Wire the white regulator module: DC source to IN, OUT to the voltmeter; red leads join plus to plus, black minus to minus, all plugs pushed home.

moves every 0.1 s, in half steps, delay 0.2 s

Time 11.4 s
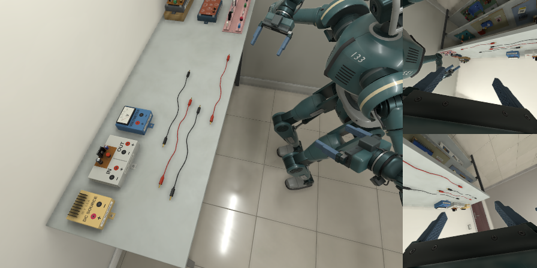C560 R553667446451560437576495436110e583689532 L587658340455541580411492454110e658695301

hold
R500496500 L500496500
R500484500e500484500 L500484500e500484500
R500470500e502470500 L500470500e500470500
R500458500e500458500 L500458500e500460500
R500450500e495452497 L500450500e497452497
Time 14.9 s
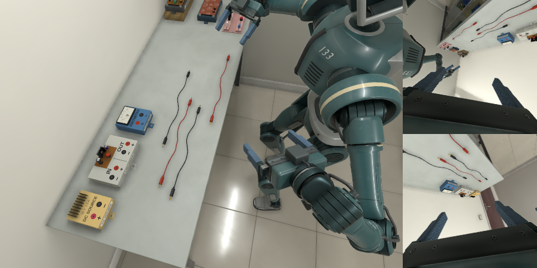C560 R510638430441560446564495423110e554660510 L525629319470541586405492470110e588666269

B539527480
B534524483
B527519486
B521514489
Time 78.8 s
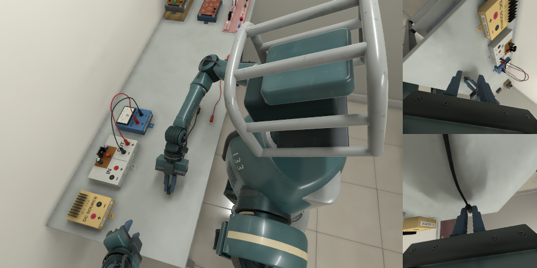C560 R453713317479572434597509478012e499664420 L436691281491576564462438569036e486633188

R451464490523472544500
R449472489526470542500e460460475
R445476488526470540500e461460471
R441480488527470538500e462462465 L500500500
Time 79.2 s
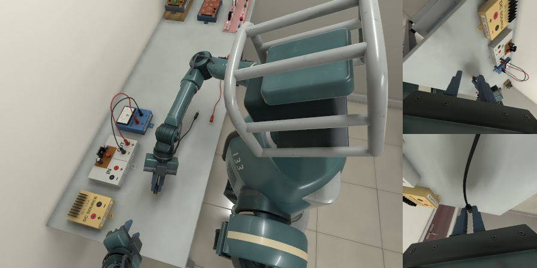C560 R443705315469575441591540504012e490656415 L436691281491577564462438569036e486633188

R439484489529468537500
R439486489531468537500
R439490489531468537500
R439492489531468535500
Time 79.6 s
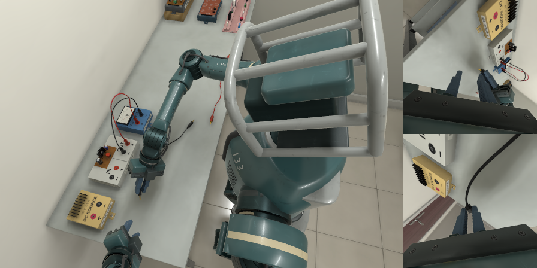C560 R430701312460577450572560535012e482648408 L436691281491576564462438569036e486633188

R441496490532468533500
R443498490534468532500
R445498490536468532500
R445500490537468530500
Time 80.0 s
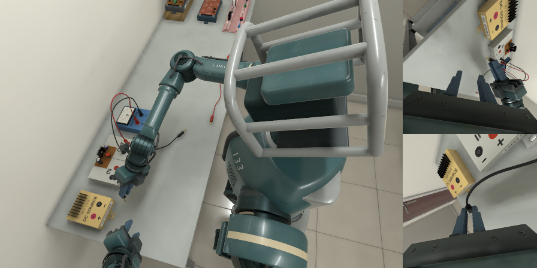C560 R416700310452577458543562565012e476641398 L436691281491577564462438569036e486633188

R449504491537468528500
R455504492539468529500
R458504495539468529500
R460506496540470525500
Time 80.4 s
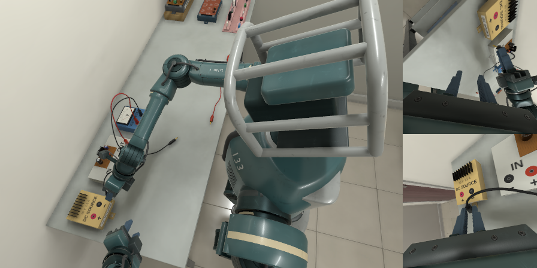C560 R405700308443576468511545588012e473637387 L436691281491577564462438569036e486633188

R464508494542472523500
R470508496540472523500
R474508497535476520500
R478510497528484514500
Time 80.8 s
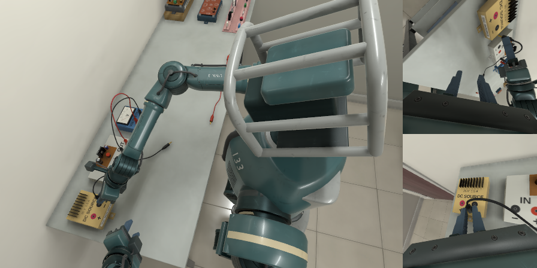C560 R397702307435573478483515597012e471634377 L436691281491576564462438569036e486633188

R482516498519490508500
R488518499
R494512499502498500500
hold
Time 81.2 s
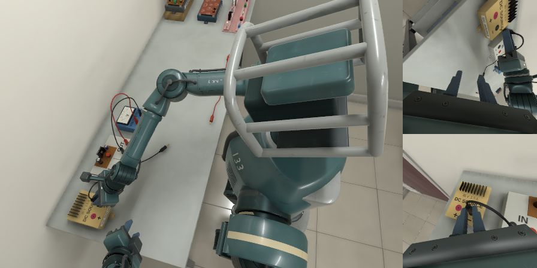C560 R393705306432571482474499597012e471635371 L436691281491576564462438569036e486633188

hold
hold
hold
hold
R500504500
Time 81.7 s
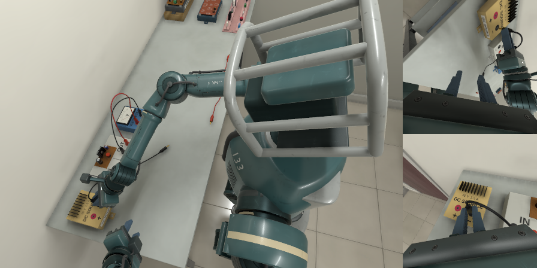C560 R393706306432571482474499597012e471635371 L436691281491576564462438569036e486633188

R500508500
R500510500
R500510500
R500510500
R500512500
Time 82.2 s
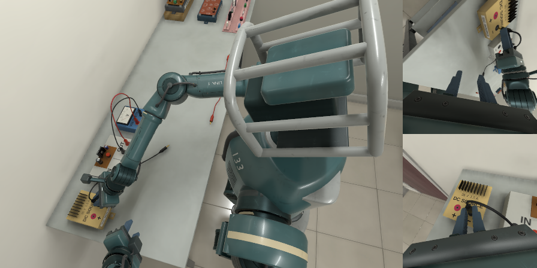C560 R393707306432571482474499597012e471637370 L436691281491576564462438569036e486633188

R500512500
R502512500
R502516500
R502520500
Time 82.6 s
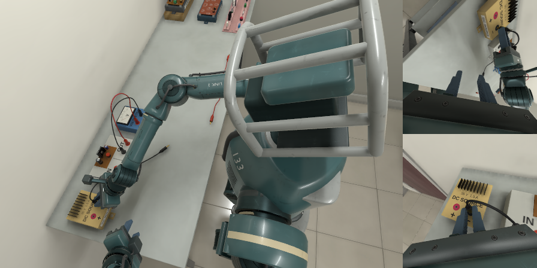C560 R393709306432571482474499597012e471638370 L436691281491576564462438569036e486633188

R500520500
R500518500
R500524500
R500528500
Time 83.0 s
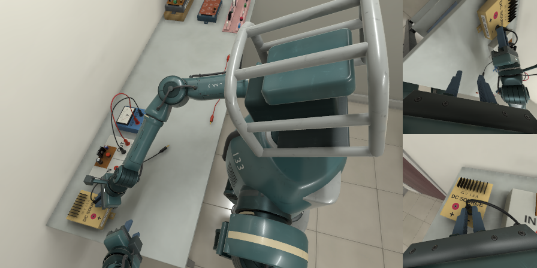C560 R393710306431570482474499597012e471639370 L436691281491576564462438569036e486633188

R502532500
R502536500
R502540500e503528495
R498502500500500498500e500498500
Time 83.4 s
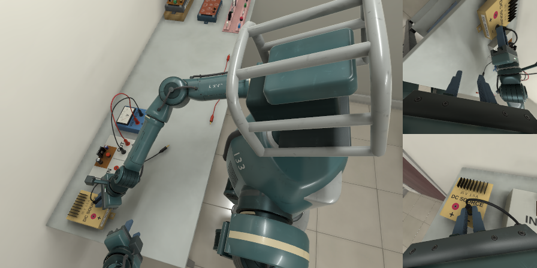C560 R393712306430570482474499597012e471641369 L436691281491576564462438569036e486633188

R500504500501500496500
hold
hold
hold
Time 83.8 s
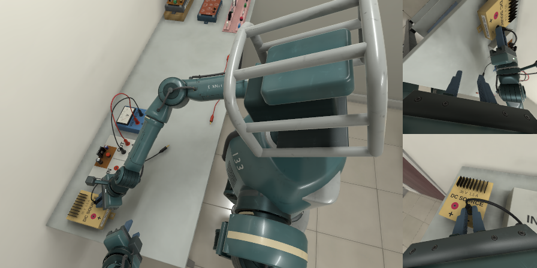C560 R393712306431570482474499597012e471640370 L436691281491576564462438569036e486633188

R500504500
R502502500501500496500
R502500500
R502496500
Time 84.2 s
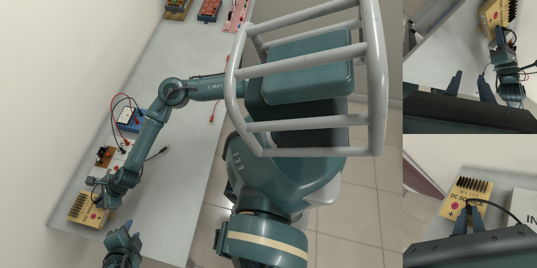C560 R393712306431570482474499597012e471640370 L436691281491576564462438569036e486633188

hold
hold
R502496500500500500514
hold
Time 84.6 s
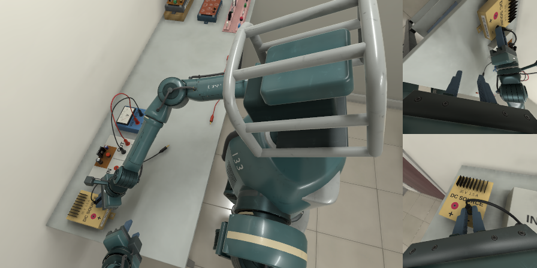C560 R393712306432571482474499597012e471640369 L436691281491576564462438569036e486633188

hold
hold
R500498500
R509492504
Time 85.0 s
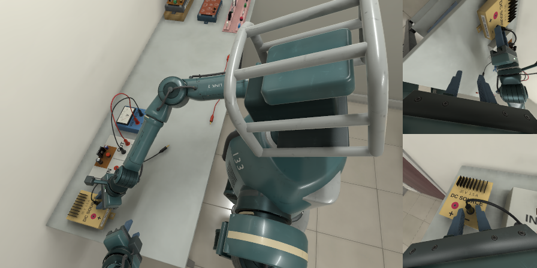C560 R393712306432571482474499597026e471640370 L436691281491576564462438569036e486633188

R525486509
R543476519
R559466531498502498500 L500502502
R572462546489508494500 L501502513
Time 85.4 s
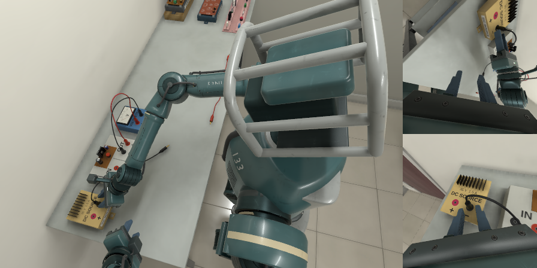C560 R398708308432571482474499597026e471636375 L436691281491576564462438569036e486633188

R583460561476514489500 L503504525500500498500
R585462571469520483500 L505506546500500492500
R581466579464524478505 L504508566499500485500
R580472584464526478500 L505510585501500478500
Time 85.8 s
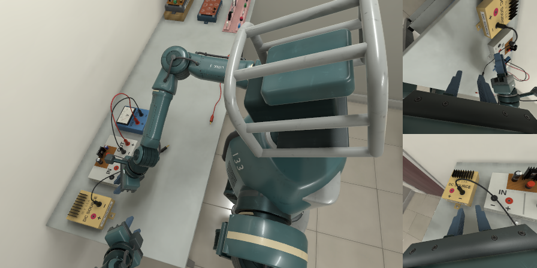C560 R416700321436573478484516597026e476629397 L436692287493577564460439569036e481632191

R577474588466526478505 L504510595500498469500
R575478590468526477500 L506512599496498469500
R573482591470524477500e596492598 L506512597496500471500e420494589
R570484595470524479500e610490591 L506514597496500471500e427498593
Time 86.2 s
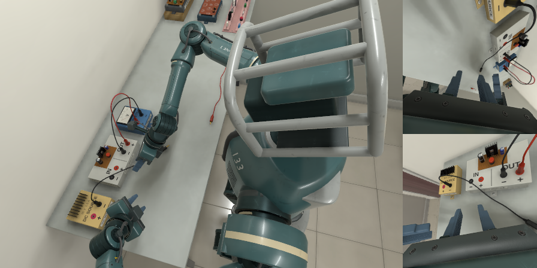C560 R433694340443576470507542591036e492628422 L437694307509577563448450569036e462632206

R568486596472524480500 L504516597494500472500e438510597
R560492601472522478500 L504518597492500472500e448520601
R553496605472522478500 L504520595492500472500e457522605
R555496606474522478500 L507524593490500471500
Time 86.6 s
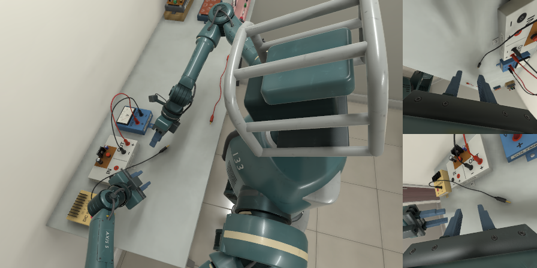C560 R448690361449577462530557576036e517626440 L438698329527576559439466571036e447634229

R560496603476522479500 L507528593488500471500
R568496596477520481500 L510534590486500470500
R572496593477520481500 L511540584483500472500
R572498593480518479500 L514544570488500481500
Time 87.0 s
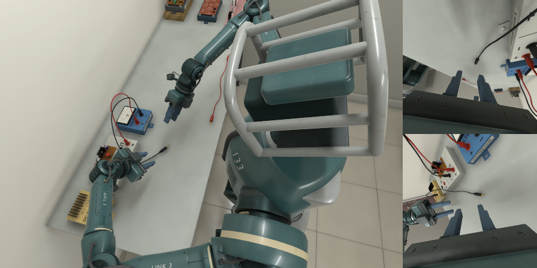C560 R461689384453576455550564558036e548630447 L440704349545573552434488574036e442641254

R566502594483514482500 L515546552494500491500
R556504585488510487500 L511538533
R544504573493506492500 L507526516
R532504554497504495500e536514485 L503514505
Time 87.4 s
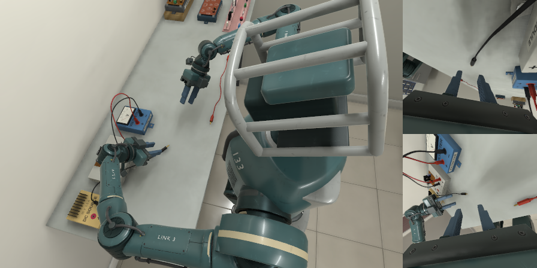C560 R475689403457575450563564543036e572636443 L443713362553571547434500575036e444649272

R521504535e521512490 L502506500500500500500
R509504516e507508495 L500500500
R503502505
hold
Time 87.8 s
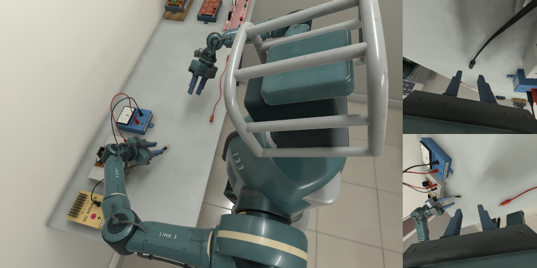C560 R480690412458575450565564541036e578638441 L444715363553571547433500575036e445651273

hold
L503506503500500500497
L505512507500500500494
L510520512500498500500
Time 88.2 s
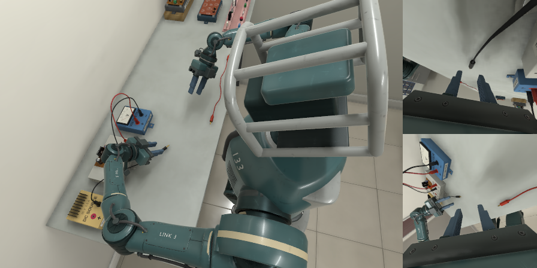C560 R480690412458576450565564541036e578639441 L444715363553571547433500575034e445651273

L511526515498498500497
L510528510
L507526506
L502520502
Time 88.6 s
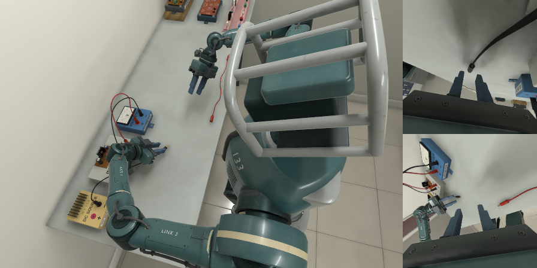C560 R480690412458576450565564541036e578639441 L446721365553571547433501574027e446654276

L502514502
hold
L500502500
L498500500500500500473
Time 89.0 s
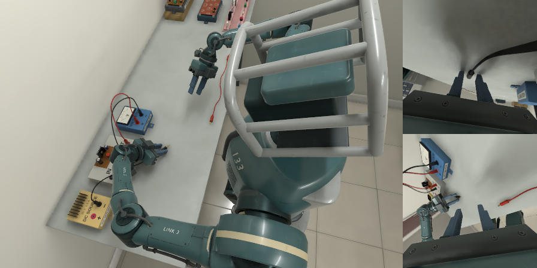C560 R480690412458576450565564541036e578639441 L447724366552571547433500574027e447656277

hold
hold
hold
hold
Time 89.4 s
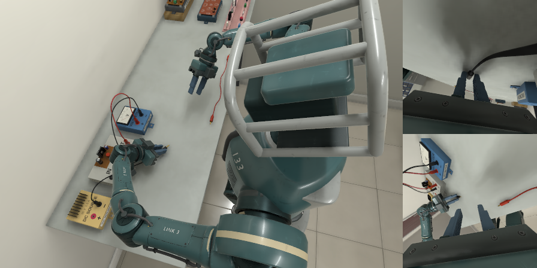C560 R480690412458576450565564541036e578639441 L446724366552571547433500574013e447656277

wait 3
L500486498
L498470498502498500500e488474487
L490450490507498508500
L480438477511500515500
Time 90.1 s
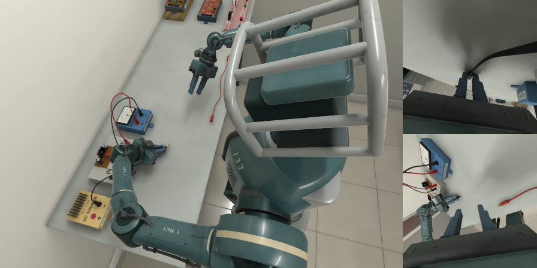C560 R480690412458576450565564541036e578639441 L447722366552571547433500574012e446654276

L474440470519500528500
L469450465524500542500
L467460462523502548500
L465468462518502549500
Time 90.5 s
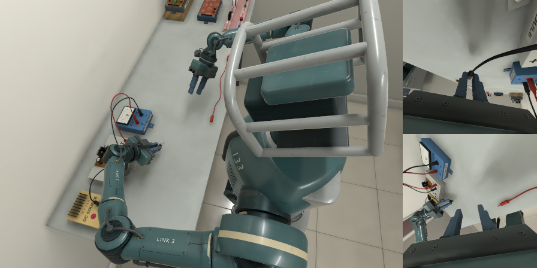C560 R480690412458576450565564541036e578639441 L442709361539573556434480572012e442643260

L461474461512502552500
L457478460505502552500
L457486462499502551500e506414489
L458490465496502548500
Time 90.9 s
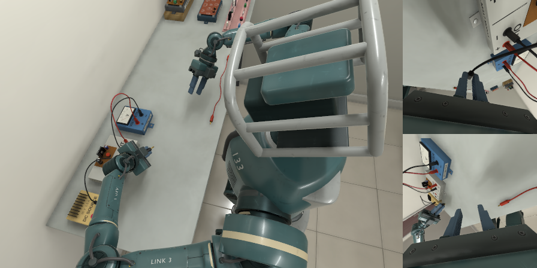C560 R480690412458576450565564541036e578639441 L434703352510576564449449569012e442630248

L462492467493504543500e509436506
L465494470489504541500e504482489
L463498472487502540500e501512478
L457498472483502543500e499516485
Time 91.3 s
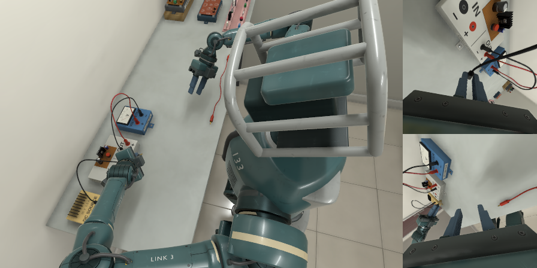C560 R480690412458576450565564541036e578639441 L425701344485577561471437572012e444617248

L453500472476502546500e499504504
L454500474470502545500e497506514
L456502476464502544500e495510523
L459504479461502539500
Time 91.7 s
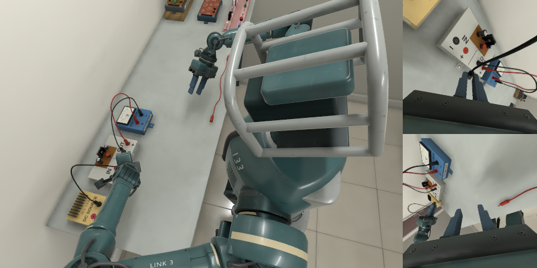C560 R480690412458576450565564541036e578639441 L416701338460577550493443582012e443619247

L463508482458502534500
L464508484455500529500e497500561
L470508487454500523500e498508557
L477510491460500516500
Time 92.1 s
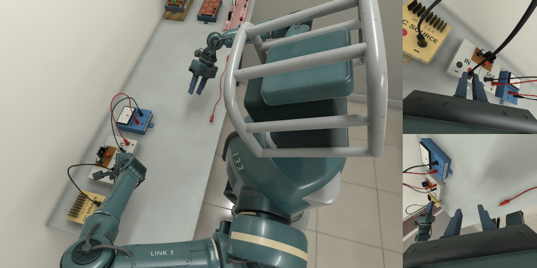C560 R480690412458576450565564541036e578639441 L407702333439574527507471595012e443619258

L481512492469500512500
L484516497482500506500
L488518498493498503500e498522510
L494512499e498518502
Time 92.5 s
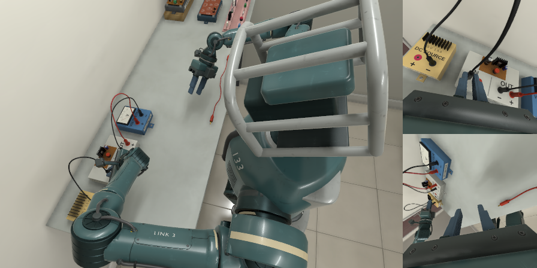C560 R480690412458576450565564541036e578638441 L402704331430571507509499600012e443620268

L498504500500500500500e498508498
L500500500
R500500500
hold
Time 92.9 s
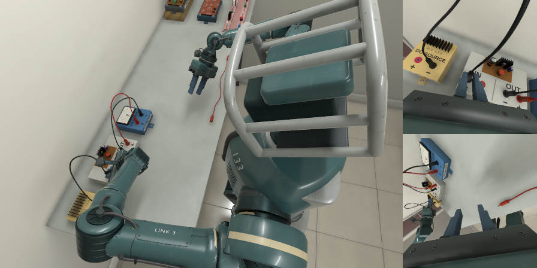C560 R480690412458576450565564541036e578639441 L401706331430571505508501600012e443623268

L500502500
L500506502
L499508504
L499510504
L500512500
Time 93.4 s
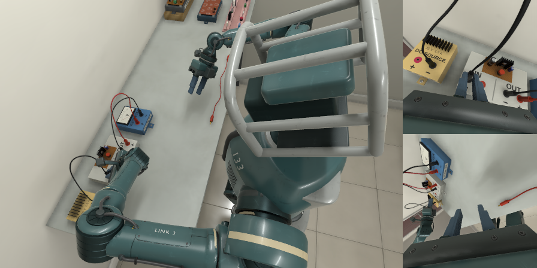C560 R480690412458576450565564541036e578639441 L401707331430571505508501600012e443623268

L500512500
L500510500
L500510500
L500514500
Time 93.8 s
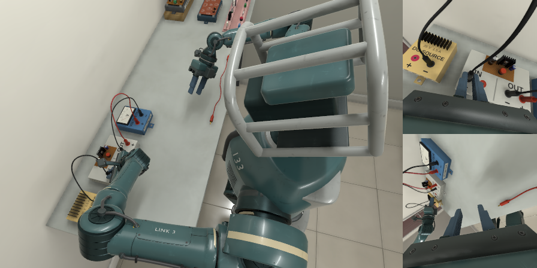C560 R480690412458576450565564541036e578638441 L400709332430571505508501600012e443625269

L500518500
L500520500
L500518500
L500522500
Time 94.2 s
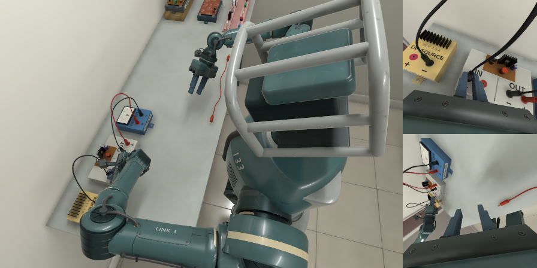C560 R480690412458576450565564541036e578638441 L400711332429571505508501600012e442626270

L500526500
L500528500
L500532498
L500530498
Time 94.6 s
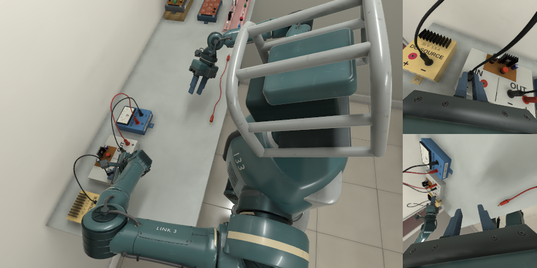C560 R481690412457576450565564541036e578638441 L401712332428570505508501600012e442628270

L500536498
L500540498
L496504501500500498500
hold
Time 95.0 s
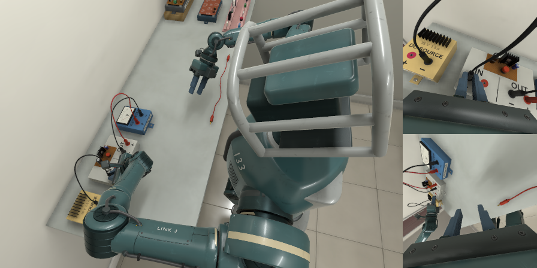C560 R481690412457575450565564541036e578638441 L400713332427568505508500600012e442629270

hold
hold
hold
hold
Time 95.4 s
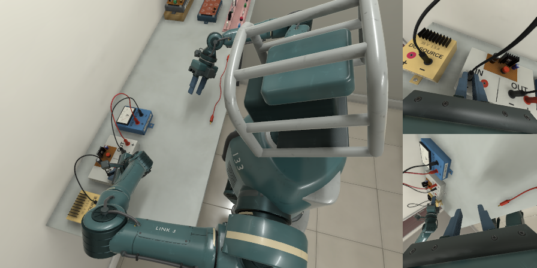C560 R480690412457576450565564541036e578639441 L400713332428569505508500600012e442628270

L496500501
L496496501
hold
hold
L500500500500500500500
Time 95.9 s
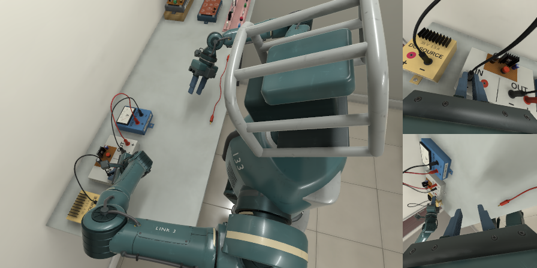C560 R480690412458576450565564541036e578639441 L400713332428569505508500600012e442628270

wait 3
R509506498497504495500 L500500500500500500514
R517512495494508491500 L502498500
R521518496490514481500 L511490498
R525520497485520472500 L523480497
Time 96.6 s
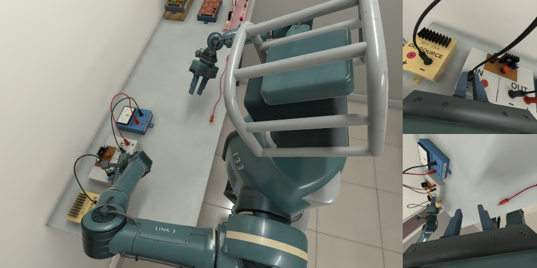C560 R482691411459576450569562538036e579639440 L401712332428569506508500600023e442628270

R531526496483526466500 L547468492502500500500
R536532495480530461500 L567460483507500497500
R536538495478532461500 L576454471522500490500
R536540495478534459500 L578452459538498484500
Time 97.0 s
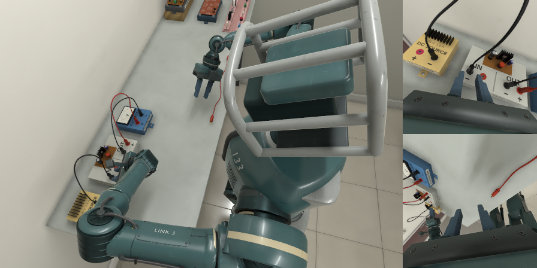C560 R489697410468578446587546515036e579638440 L410706330429570507508498600026e442622266

R532542493480532459500 L570456451548496475500
R528542492480530459500 L556462448549496472505
R522542490484528462500 L534474448548496467500
R516540491486522468500 L511482449545496462510e556524350
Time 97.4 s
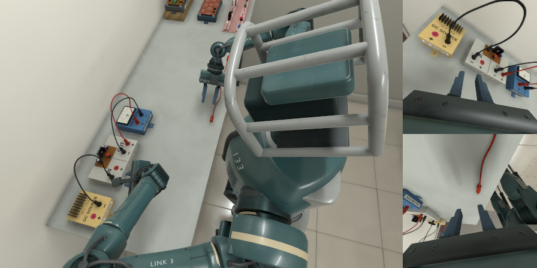C560 R496706409479577440598517486036e577636441 L425696319440574530503465594026e445619239

R511538488492514482500 L504488433540494457500e575526358
R504532489 L509490420536494456500e591520368
R502516492e489496504 L522490415531494460500e600520386
R500504498500500500500 L530492416525494460500e597526408
